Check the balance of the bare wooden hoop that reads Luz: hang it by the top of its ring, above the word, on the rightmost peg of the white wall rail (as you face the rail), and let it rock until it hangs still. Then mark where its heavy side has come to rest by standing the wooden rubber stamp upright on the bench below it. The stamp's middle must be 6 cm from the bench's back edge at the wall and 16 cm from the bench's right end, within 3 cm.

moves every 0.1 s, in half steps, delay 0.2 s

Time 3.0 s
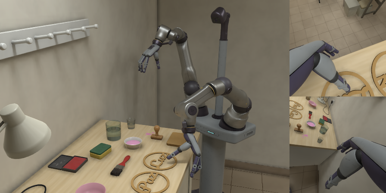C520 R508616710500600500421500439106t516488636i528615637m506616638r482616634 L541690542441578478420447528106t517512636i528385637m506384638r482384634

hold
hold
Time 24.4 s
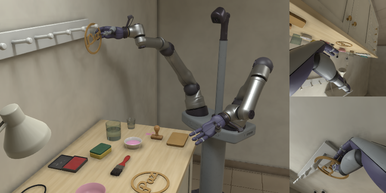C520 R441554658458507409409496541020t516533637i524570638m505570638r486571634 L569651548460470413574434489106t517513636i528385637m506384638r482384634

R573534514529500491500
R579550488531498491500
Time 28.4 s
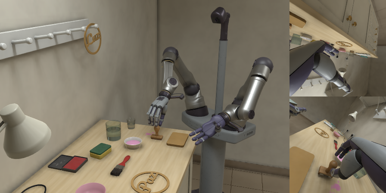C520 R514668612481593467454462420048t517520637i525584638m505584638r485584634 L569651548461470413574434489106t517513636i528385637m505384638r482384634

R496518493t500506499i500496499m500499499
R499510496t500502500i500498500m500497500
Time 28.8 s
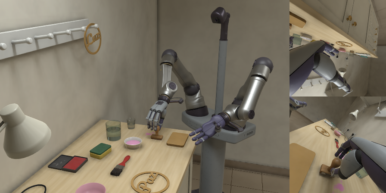C520 R513671611481593467454462420041t517524636i525580638m506582637r486581634 L569651548461470413574434489106t517513636i528385637m506384638r482384634

Rt500501500i500499500r500497500
Rt500505499i500497499m500498500r501494500
Rt500505500i499493500m500496501
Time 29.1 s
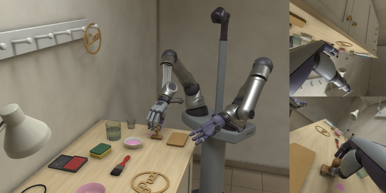C520 R513671610481593467454462420040t517524637i525579638m506582637r486581634 L569651548461470413574434489106t517513636i528385637m506384638r482384634

Ri500495500m500496500r501494500
Rt500502500i500496500m500495500r501494500
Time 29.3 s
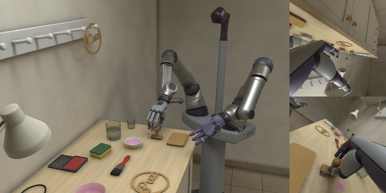C520 R513671610481593467454462420036t517526636i525577638m505581637r486577634 L569651548461470413574434489106t517513636i528385637m506384638r482384634

Rt500503500i499494500m500495500r501494500
Rt500504500m500495500r501494500
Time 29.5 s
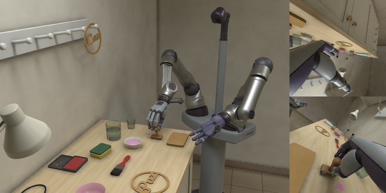C520 R513671611481593467454462420031t517528637i524573638m506578638r486573634 L569651548461470413574434489106t517513636i528385637m505384638r482384634

Rt500499500i500500499m500495500r501494500
Ri500501499m500495500r501494500
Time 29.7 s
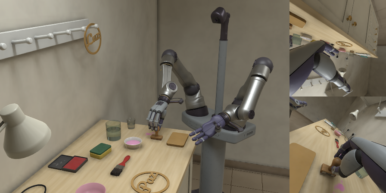C520 R513671611481593467454462420027t517529637i524571638m505575638r487569634 L569651548461470413574434489106t517513636i528385637m506384638r482384634

Rm500495500r501494500
Rm500495500r501494500
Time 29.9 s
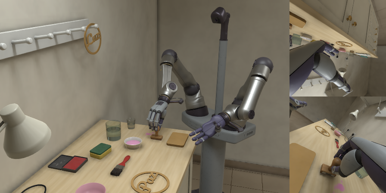C520 R513671610481593467454462420027t517528637i524571638m505572638r487566634 L569651548461470413574434489106t517513636i528385637m505384638r482384634

Rt500504500m500500499r500504500
Rt500508499i500497500m500500499
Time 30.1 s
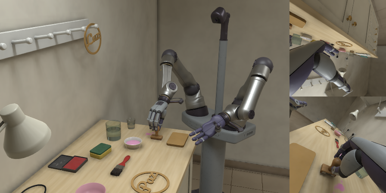C520 R513671611481593467454462420027t517527637i524572638m506570638r487562634 L569651548461470413574434489106t517513636i528385637m506384638r482384634

hold
Ri500497499m500498499
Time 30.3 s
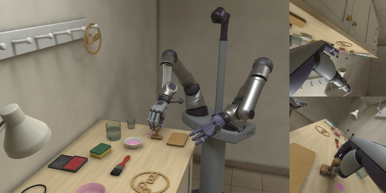C520 R513671611481593467454462420025t517529637i524571638m505570638r487565634 L569651548461470413574434489106t517513636i528385637m506384638r482384634

Rt500506499i500496499m500496499
Rt501507498
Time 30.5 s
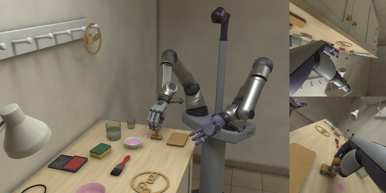C520 R513671611481593467454462420025t517530637i524571638m506571638r487566634 L569651548461470413574434489106t517513636i528385637m506384638r482384634

hold
Rt501509498i500494499m500495499r500498500
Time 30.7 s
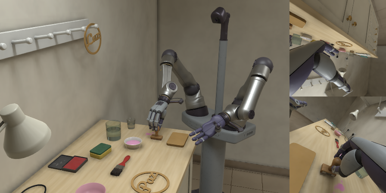C520 R513671611481593467454462420024t517530637i524571638m506570638r487567634 L569651548461470413574434489106t517513636i528385637m505384638r482384634

R500496500t500509498
R500478500
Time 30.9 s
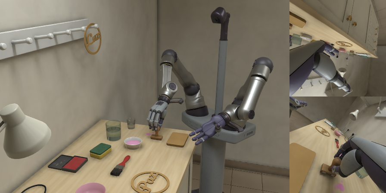C520 R513671611481593467454462420024t517530636i524571638m505570638r487567634 L569651548461470413574434489106t517513636i528385637m505384638r482384634

R500454500
R500430500
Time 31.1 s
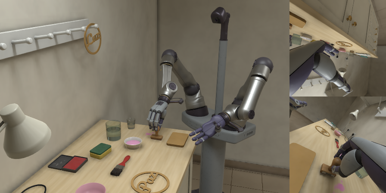C520 R513670610481593467454462420023t517530637i524570638m505569638r487565634 L569651548461470413574434489106t517513636i528385637m506384638r482384634

R498412500
R496404499
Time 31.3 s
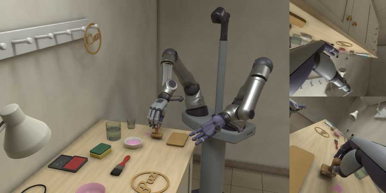C520 R513662611482593467454462420023t517530637i524570638m505569638r487565634 L569651548461470413574434489106t517513636i528385637m506384638r482384634

R486408503500504502500
R460430512500508502500
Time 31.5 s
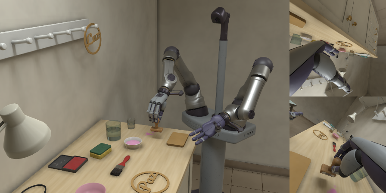C520 R513655611482593467454462420023t517530637i524570638m505569638r487565634 L569651548461470413574434489106t517513636i528385637m505384638r482384634

R433458520500512500500t501511498i500494498m500495498
R413482523500516500500t501513497i499493498
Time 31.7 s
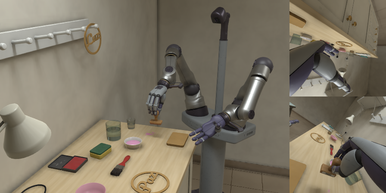C520 R509644612480593468452462421023t517530637i524570638m506569638r487565634 L569651548461470413574434489106t517513636i528385637m505384638r482384634

R407492526500518500500
R406500526500518500500t501511497i500494498
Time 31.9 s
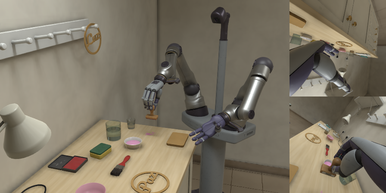C520 R503641614480593468449462423023t517530637i524570638m506569638r487565634 L569651548460470413574434489106t517513636i528385637m505384638r482384634

R407500526500518502500t501510498i500495498m500496498
R407502524500518502500
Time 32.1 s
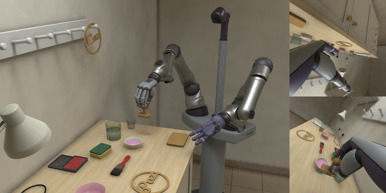C520 R492641617478593470444463426023t517530637i524570638m506569638r487565634 L569651548460470413574434489106t517513636i528385637m506384638r482384634

R406500526500518500500t500509498i500495499
R407498526500518500500
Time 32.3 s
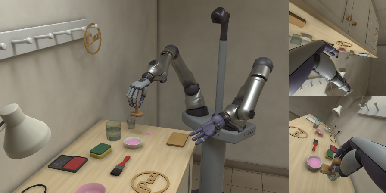C520 R482641620476593472439463430023t517530637i524570638m506569638r487565634 L569651548460470413574434489106t517513636i528385637m505384638r482384634

R409500523500518502500t501511498
R407500524500518502500t501512497i500494498m500495498
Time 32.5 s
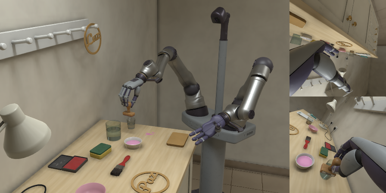C520 R472641623474593473434463434023t517530637i524570638m505569638r487565634 L569651548460470413574434489106t517513636i528385637m505384638r482384634

R407500526500518502500t501513497i499493498
R406500526500518502500t501511497i500494498
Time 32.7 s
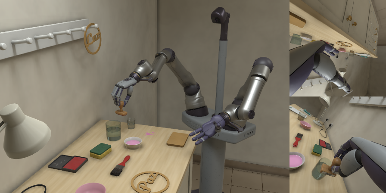C520 R462642626472593475430463439023t517530637i524570638m506569638r487565634 L569651548461470413574434489106t517513636i528385637m505384638r482384634

R409500523498516500500t501512497i499493498
R409508523498516500500t501513497
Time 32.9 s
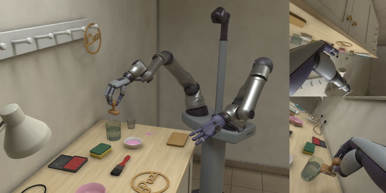C520 R451642629471593478426463443023t517530637i524570638m505569638r487565634 L569651548461470413574434489106t517513636i528385637m506384638r482384634

R415522522500516502500
R444552515500512502500
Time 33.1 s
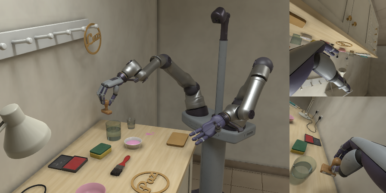C520 R441642632470593479423463448023t517530637i524570638m506569638r487565634 L569651548461470413574434489106t517513636i528385637m506384638r482384634

R469578507500508502500
R488584503t501511497i500494498
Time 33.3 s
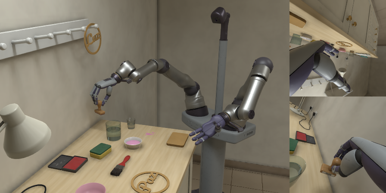C520 R433645635468593481420463452023t517530637i524570638m505569638r487565634 L569651548461470413574434489106t517513636i528385637m506384638r482384634

R498580499t500509498i500495499m500496499
R500568500
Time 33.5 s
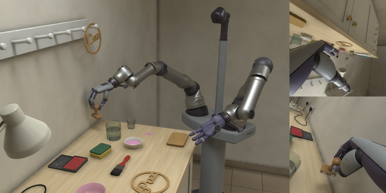C520 R430657635467593482419463454023t517530637i524570638m505569638r487565634 L569651548460470413574434489106t517513636i528385637m506384638r482384634

R502558500
R502540500
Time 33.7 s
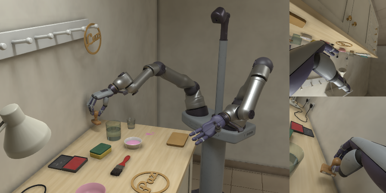C520 R430663635467593482420462454023t517530637i524570638m505570638r487565634 L569651548460470413574434489106t517513636i528385637m505384638r482384634

R502530500500498498500
R500518500
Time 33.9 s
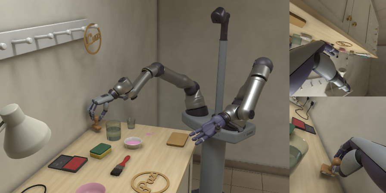C520 R430669635467593482420462454023t516530637i524570638m505570638r487565634 L569651548460470413574434489106t517513636i528385637m506384638r482384634

hold
hold
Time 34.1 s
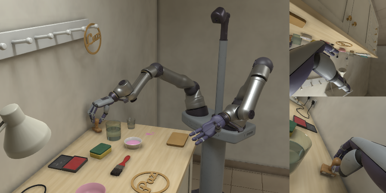C520 R430671635468593481420463454023t516530637i524570638m505570638r487565634 L569651548461470413574434489106t517513636i528385637m506384638r482384634

Rt500505499i500497499m500498499
Rt501500500i500499500m500499500
Rt500499500i500501500m500501500r500501500
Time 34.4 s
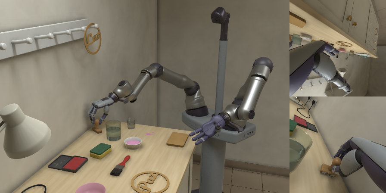C520 R430671635468593481420463454025t517529637i524571638m505570639r487565634 L569651548461470413574434489106t517513636i528385637m505384638r482384634

Rt500498500i500502500m500502500r500502500
Rt500498500i500503500m500503500r500503500
Rt500497500i500503500m500503500r500504500
Rt500496500i500505500m500507500r499509500
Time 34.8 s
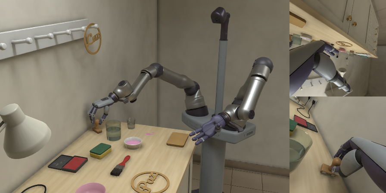C520 R430672635468593481420463454028t517528637i524573638m506572638r487567634 L569651548461470413574434489106t517513636i528385637m505384638r482384634

Rt500498500m500505500r499509500
Rm500503499r499508500
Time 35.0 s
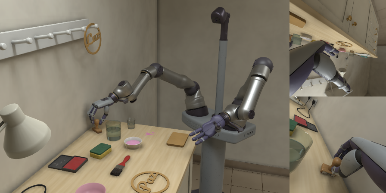C520 R430672635468593481420463454032t516526637i525575638m505575639r487570634 L569651548461470413574434489106t517513636i528385637m506384638r482384634

hold
R505488503t500497500i500503500m500503500r500505500
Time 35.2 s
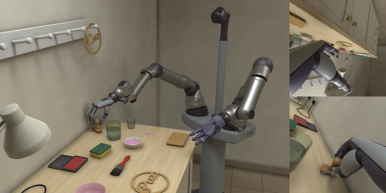C520 R430672635468593481420463454036t516525637i525577638m505578638r486576634 L569651548461470413574434489106t517513636i528385637m505384638r482384634

R512466507m500503500
R522442513
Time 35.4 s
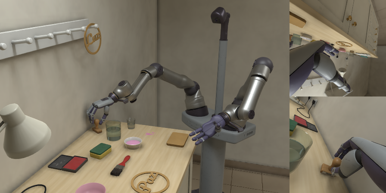C520 R431671635468593481420463454037t516525637i525578638m505578638r486578634 L569651548461470413574434489106t517513636i528385637m506384638r482384634

R535428518
R549424523
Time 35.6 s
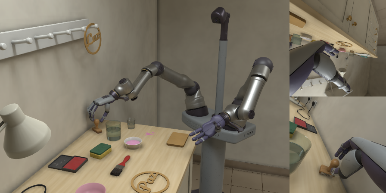C520 R433665637468593481420463454041t516523637i525580638m506580638r486581634 L569651548461470413574434489106t517513636i528385637m506384638r482384634

R564432528
R571440533t500495500i500505500m500505500r500505500
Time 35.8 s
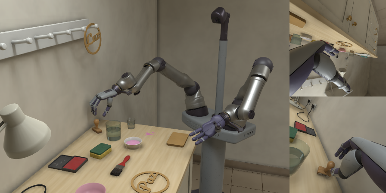C520 R438656639468593481420462454042t516522637i525580638m505581638r486581634 L569651548460470413574434489106t517513636i528385637m505384638r482384634

R571444533t500490500i501510500m500510500r499510500
R569448531t500485500i501515500m500515500r499513500
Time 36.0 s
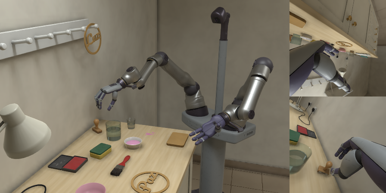C520 R446650642467593481420462454043t516522637i525581638m506581638r485582634 L569651548460470413574434489106t517513636i528385637m505384638r482384634

R562454527t500483500i502517500m500517500r499516500
R553462523t500482500i502517500m500518500r498518499
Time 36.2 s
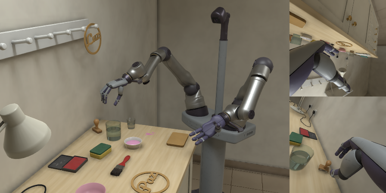C520 R454644646467593481420462454060t516514637i526590638m505590638r485590634 L569651548460470413574434489106t517513636i528385637m506384638r482384634

R541470517t501483500i502517500m500518500r499515499
R527480512t501486499i501511500m500515500r499512500
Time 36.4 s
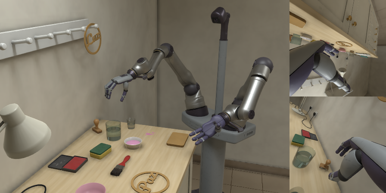C520 R460639648467593481420462454082t516502637i527601638m505601638r484601634 L569651548460470413574434489106t517513636i528385637m505384638r482384634

Rt500491499r499507500
Ri500504499r499506500
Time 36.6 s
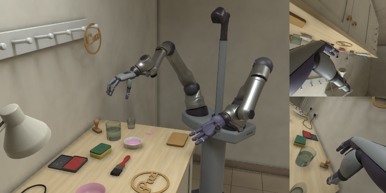C520 R463637650468593481420462454103t517492637i528611638m505612638r483609634 L569651548461470413574434489106t517513636i528385637m505384638r482384634

Rr500504500
R500500500
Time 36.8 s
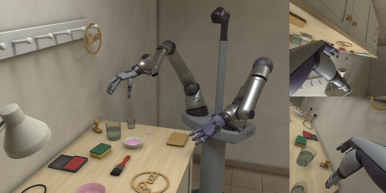C520 R463637650468593481420463454106t516488636i528612638m505616638r483613634 L569651548461470413574434489106t517513636i528385637m505384638r482384634

hold
hold
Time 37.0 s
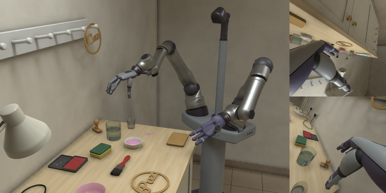C520 R463637650468593481420463454106t516488635i528614637m506616638r482616634 L569651548461470413574434489106t517513636i528385637m506384638r482384634

hold
hold
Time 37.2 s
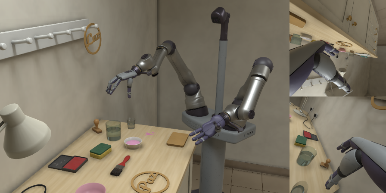C520 R463637650468593481420463454106t516488635i528615637m505616638r482616634 L569651548461470413574434489106t517513636i528385637m505384638r482384634

hold
hold
